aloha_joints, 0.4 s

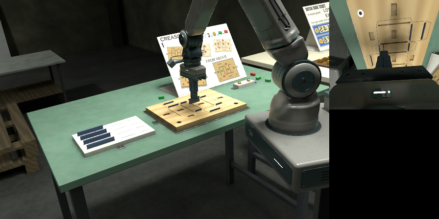R joints 7 23 -49 127 28 41 -97, 310 -290 83, 1 0 -100, 36 -93 0, 1. Torso joints 519. Base. Camera 554 857 517, -10 -92 -38, -98 15 -10
[0.128, 0.398, -0.855, 2.218, 0.482, 0.707, -1.685, 0.01, 0.519, 0.000, 0.000, 0.000]

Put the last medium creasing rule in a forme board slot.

[0.244, 0.374, -0.849, 2.330, 0.503, 0.617, -1.843, 0.00, 0.519, 0.000, 0.000, 0.000]
